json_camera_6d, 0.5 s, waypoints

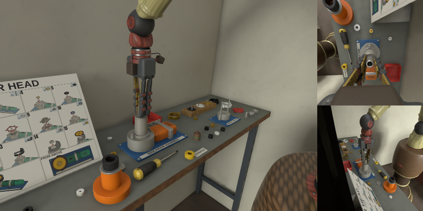R -61 12 689, -3 93 36, -68 -28 68, 24. Camera 411, 3 -93 -36
{"arm": {"position": [-0.061, 0.012, 0.689], "rotation": [-0.735, 0.221, -0.641, -0.677, -0.284, 0.679], "gripper": 0.024}}

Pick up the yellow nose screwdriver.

{"arm": {"position": [-0.062, 0.004, 0.685], "rotation": [-0.735, 0.221, -0.641, -0.677, -0.283, 0.680], "gripper": 0.040}}
